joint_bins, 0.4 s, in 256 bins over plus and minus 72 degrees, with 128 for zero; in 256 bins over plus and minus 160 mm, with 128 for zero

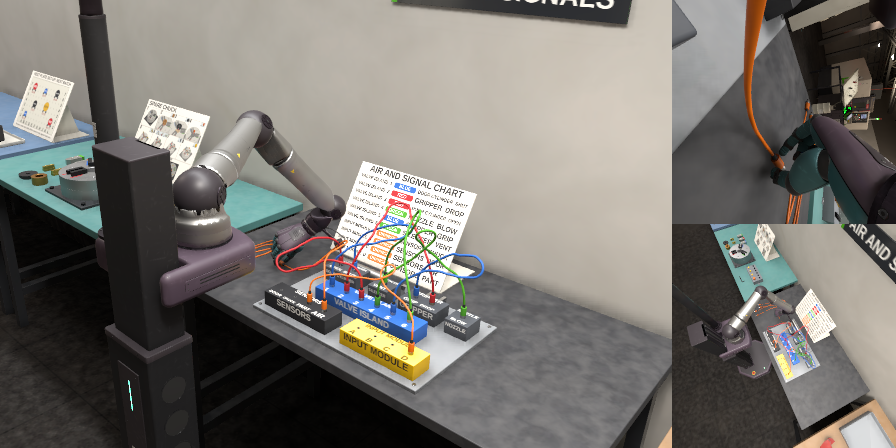R joints -28 81 -33 73 69 89 145, 481 188 817, 6 56 -83, -99 11 0, 9, tips 15 30 125, 15 64 125, 7 43 74, -10 40 66, -21 39 60. Torso joints 784. Base. Camera -744 -1133 1726, 68 61 -40, 68 -74 2

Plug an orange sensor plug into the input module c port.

128 128 128 128 128 128 128 11 128 133 128 128 124 128 128 128 128 128 128 128 128 128 128 128 128 128 128
